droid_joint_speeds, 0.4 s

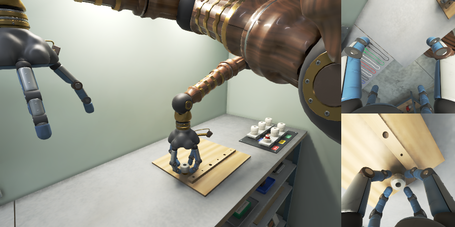R joints 23 93 -112 108 86 -68 -12, 586 -1 46, 0 0 -100, -12 99 0, 56, tips 0 -38 179, 38 0 179, 0 38 179, -38 0 179. L joints -31 108 78 108 -111 -95 10, 578 454 391, 0 0 -100, 0 -100 0, 195, tips 0 110 179, 110 0 179, 0 -110 179, -110 0 179. Torso joints 319. Base. Camera 95 468 501, 74 -61 -30, -65 -76 -5

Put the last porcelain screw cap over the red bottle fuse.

[0.00, 0.00, 0.00, 0.00, 0.00, 0.00, 0.00, 0.78, 0.000, 0.023, 0.000, -0.022, 0.000, 0.000, 0.000, -0.021, 0.000, 0.023, 0.000, 0.000, 0.00, 0.00, 0.00, 0.00, 0.00, 0.00, 0.00, 0.00, 0.000, 0.000, 0.000, 0.000, 0.000, 0.000, 0.000, 0.000, 0.000, 0.000, 0.000, 0.000, 0.000, 0.000, 0.000, 0.000]
